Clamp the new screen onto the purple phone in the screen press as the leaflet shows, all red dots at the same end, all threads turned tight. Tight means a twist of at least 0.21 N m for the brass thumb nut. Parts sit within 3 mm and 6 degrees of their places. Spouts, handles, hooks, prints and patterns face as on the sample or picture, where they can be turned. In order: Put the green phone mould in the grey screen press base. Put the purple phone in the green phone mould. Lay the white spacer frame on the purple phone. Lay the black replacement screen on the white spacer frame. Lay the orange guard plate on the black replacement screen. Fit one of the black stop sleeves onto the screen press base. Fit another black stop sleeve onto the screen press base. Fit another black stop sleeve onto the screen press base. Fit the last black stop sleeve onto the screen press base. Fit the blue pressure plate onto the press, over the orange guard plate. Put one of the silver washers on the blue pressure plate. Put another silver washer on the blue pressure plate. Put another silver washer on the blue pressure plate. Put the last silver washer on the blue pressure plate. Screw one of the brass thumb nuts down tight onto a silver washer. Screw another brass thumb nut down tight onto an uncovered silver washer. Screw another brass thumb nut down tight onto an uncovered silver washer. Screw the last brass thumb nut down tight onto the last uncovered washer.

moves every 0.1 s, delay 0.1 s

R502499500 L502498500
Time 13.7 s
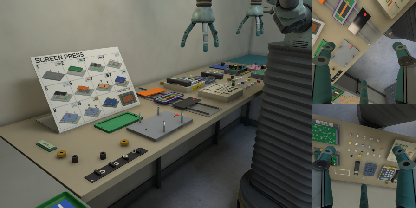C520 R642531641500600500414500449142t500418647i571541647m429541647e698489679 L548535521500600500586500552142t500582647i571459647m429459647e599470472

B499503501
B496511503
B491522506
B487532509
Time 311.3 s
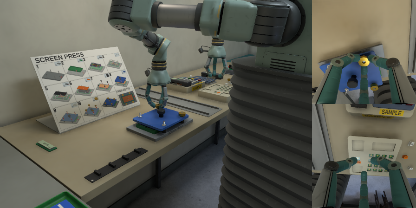C520 R578579582500600500592500539038t500473647i523513647m476514647e648507573 L504593506500600500557501582022t500519646i517491646m484491646e481503447

L501500498500579500500i487507493m511504495
L501499498500579500500
L501499498500580499500
L501499498500580499500
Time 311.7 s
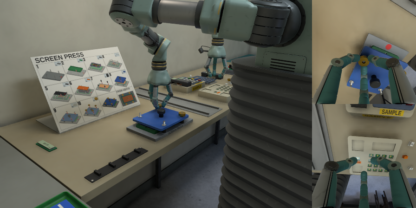C520 R578579582500600500592501539038t500473647i523513647m476514647e648507573 L504593506499600499599501511022t500519646i517491646m484491646e482499449

L500499499500580499500e502499504
L501499499500578500500
L501499499500571500500
L501499499500560500500
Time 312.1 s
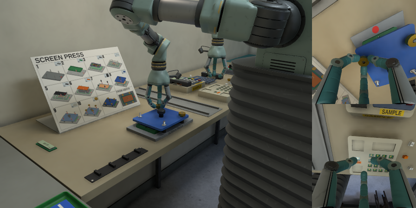C520 R578579582500600500592500539038t500473647i523513647m476514647e648507573 L504593506499600500567500426022t500518645i516490646m484490646e483497450

L501499499500541500500
hold
hold
hold
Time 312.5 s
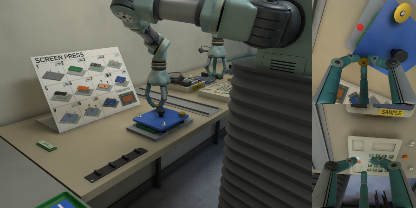C520 R578579582500600500592501539038t500473647i523513647m476514647e648507573 L504593506499600500538500408022t500518646i516490646m484490646e483496451

Li487508493m513505494
hold
Lt500494497i490506495m510504495
L501499498500498500500t500498499i497502499m503501499
L501499499500494500500t500501500i501500500m499500500
L501500499500481500500t500502500i502499500m498499500
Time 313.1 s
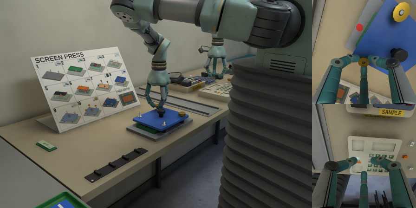C520 R578579582500600500592500539038t500473647i523513647m476514647e648507573 L504593506499600500538500407023t500519646i517490646m483490646e483496451

L500500499500466500500t500503500i503499500m498499500
L500500499500449500500t500503500i503498500m497499500
L500499500500436500500m498499500
L500499499500427501500t500502500i502499500m498499500
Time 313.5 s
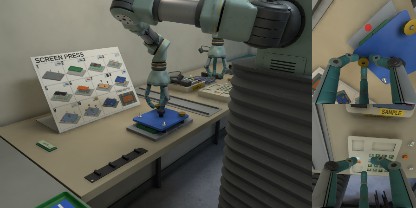C520 R578579582500600500592501539038t500473647i523513647m476514647e648507573 L504594506500600499569500428030t500522646i520488646m480489646e483497450

L501499500500423501500t500502500
L501499499500422501500m499499500
L501499500501422501500t500502501i501500500
L501499499501421501500m499499500
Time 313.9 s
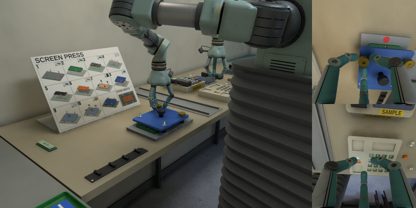C520 R578579582500600500592500539038t500473647i523513647m476514647e648507573 L504594506499600499599501512034t500525646i522488646m479488646e482502448

L501499499500421501500
L501499499500421500500
L500499499500422500500
L500499499501422501500
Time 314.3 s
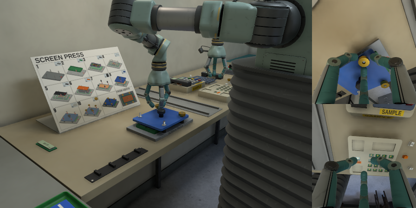C520 R578579582500600500592500539038t500473647i523513647m476514647e648507573 L504594506500600499565501576035t500526647i522488646m478487646e481505447

L500498499500421501500e499513497
L501498499500421501500
L501498499500421501500
L501499499500422501500
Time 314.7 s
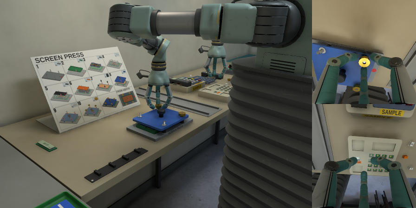C520 R578579582500600500592500539038t500473647i523513647m476514647e648507573 L504594506500600499475501597035t500526647i522488646m478487646e480511444

L501499499500422501500
L501499499501421501500
L501499499501421501500
L501499499501421501500
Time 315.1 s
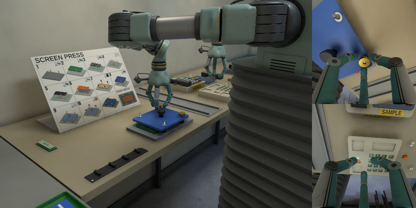C520 R578579582500600500592500539038t500473647i523513647m476514647e648507573 L504594506499600499416500555035t500526647i522488646m478487646e480515443

L501499499500422500500e501516498
L501499499500422500500
L500499500500421500500
L500498500500421501500
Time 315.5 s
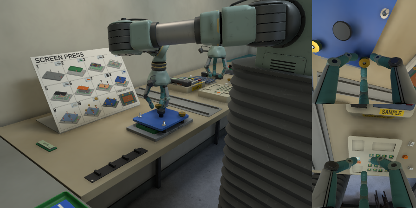C520 R578579582500600500592500539038t500473647i523513647m476514647e648507573 L504594506500600499407499463035t500526647i522488646m478487646e480521441

L500499499500422501500
L501499499500430501500
L501499499501440501500
L501499499501460500500
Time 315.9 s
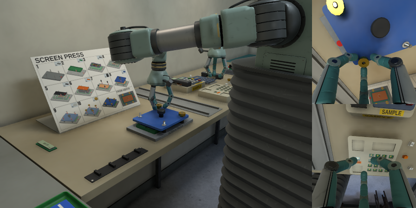C520 R578579582500600500592500539038t500473647i523513647m476514647e648507573 L504594506500600499453499412035t500526647i522488646m478487646e481526441

L501499499500478500500
L500498499500491500500
hold
hold
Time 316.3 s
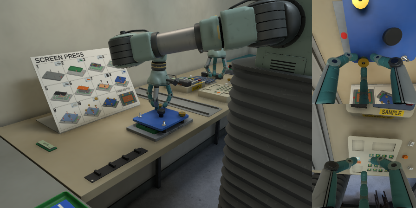C520 R578579582500600500592500539038t500473647i523513647m476514647e648507573 L504594506500600499478499402035t500526647i522488646m478487646e481529440

hold
Lt500496500i497502500m503502500
Lt500495500i496502500
Lt500495500i496502500m503502500
Lt500495500i496502500m503502500
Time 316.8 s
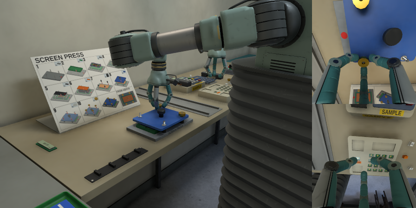C520 R578579582500600500592500539038t500473647i523513647m476514647e648507573 L504594506500600499479499402028t500521647i519489646m481489646e481529440

Lt500495500i496502500m503502500
Lt500499500i499500500m503502501
Lt500498499i499501499m500501500
Lt500494497i493504497m505503497
Lt500490496i488507495m510506495
Lt500491496i489506495m509505495
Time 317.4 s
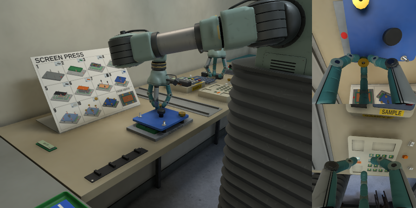C520 R578579582500600500592500539038t500473647i523513647m476514647e648507573 L504594506500600499479499402023t500518647i517490647m483490646e481529440

L501499500500502500500
L501499500500515500500
L501499500500532500500
L501499500500551500500i491506496
L501498500500565500500
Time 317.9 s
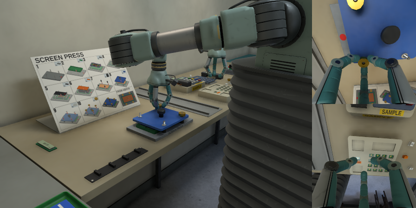C520 R578579582500600500592500539038t500473647i523513647m476514647e648507573 L504594506500600499461499408022t500518646i516490646m483491646e481527440

L501499500500573499500t500492497
L501498500500577499500t500491496i490507495m511504496e498479505
L501499499500579499500i491506495m510504496
L501499499500579500500i490507494m511504495
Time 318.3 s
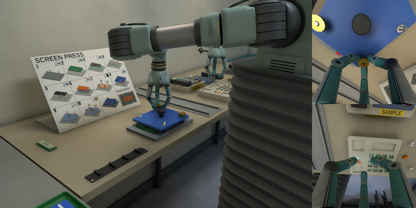C520 R578579582500600500592500539038t500473647i523513647m476514647e648507573 L504594506500600499408499462022t500518647i516490646m483491646e480521442

L502499499500579500500t500489495i488508493m513505494
L502499499500579500500t500492497i492506496m510503496
L502498499500579499500t500491496i491506495m511504495
L502499499500579499500t500490496i489507495m512505495
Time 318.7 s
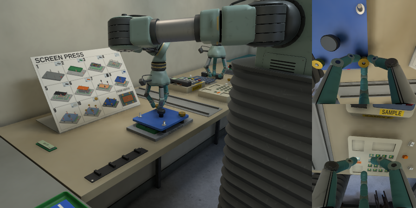C520 R578579582500600500592500539038t500473647i523513647m476514647e648507573 L504594506499600500406499535022t500518646i516491646m483491646e480517443

L502499498499579499500t500488495i487507494m513506494
L502499498499579500500
L502499498500579500500
Re497502500 L501499498500579499500t500489495e503483508
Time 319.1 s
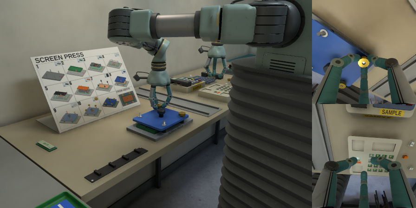C520 R578579582500600500592500539038t500473647i523513647m476514647e648507573 L504594507499600500465500594021t500518647i516491646m483491646e480512444

L501499497500579499500
L501499497499579500500
L501499497499579500500
L501499497499579500500
